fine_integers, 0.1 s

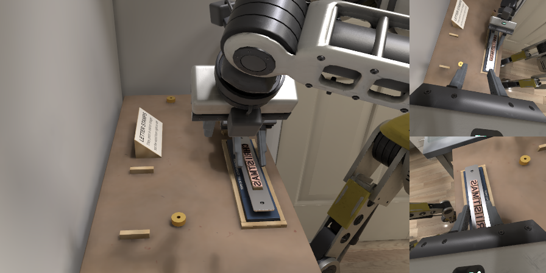R 365 -161 43, 28 64 -71, 92 -40 0, 37. L 510 -31 226, -24 -57 -79, -92 40 -1, 46. Base. Camera 751 329 468, -42 -75 -51, -88 48 2
36509,-16084,4270,-21538,-14095,-8806,3693,50992,-3113,22589,13903,-21316,4860,4629,0,0,0

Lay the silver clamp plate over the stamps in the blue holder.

36509,-16084,3370,-21536,-14095,-8812,3014,50992,-3114,22591,13903,-21315,4861,4629,-12,-4,-3
